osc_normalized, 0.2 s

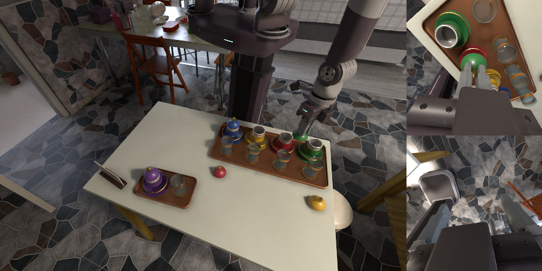R 277 -473 1099, 0 0 -100, 0 -100 0, 94. L 184 456 951, 0 -2 -100, 95 -30 1, 12. Base. Camera 732 551 1433, -44 -50 -74, -72 69 -4

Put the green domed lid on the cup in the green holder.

[-0.003, 0.000, 0.001, 0.000, 0.000, 0.000, -1.00, -0.192, 0.186, -0.008, 0.010, 0.000, 0.179, 0.85, 0.000, 0.000, 0.000]
